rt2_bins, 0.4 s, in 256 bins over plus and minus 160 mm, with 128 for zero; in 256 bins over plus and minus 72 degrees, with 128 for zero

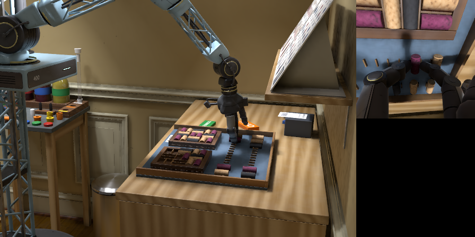R 826 275 36, 13 10 -99, -8 99 9, 16, tips 0 -21 176, 30 124 157, 0 18 179, -30 121 161. Camera 1170 -1505 616, -30 91 -27, 95 31 1

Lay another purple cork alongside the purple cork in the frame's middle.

0 123 119 154 129 129 116 254 128 130 127 128 118 135 128 125 127 128 123 133
